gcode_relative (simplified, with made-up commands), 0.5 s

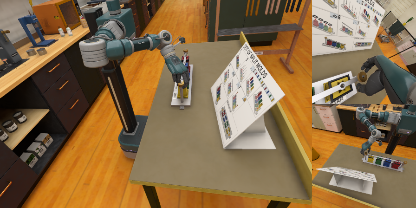R 467 -324 986, -1 0 -100, 71 -70 -1, 42, tips 15 19 125, 24 75 126, 6 76 125, -10 41 62, -21 39 57. Base. Camera 592 -1074 1481, -27 73 -62, 96 23 -14

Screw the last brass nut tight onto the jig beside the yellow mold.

G91 G1 X-0.4 Y1.0 Z-0.3 A0.1 B0.0 C50.3 S41.8
M100 (ring) 0.2 0.0 3.8
M100 (little) -0.4 0.1 1.6
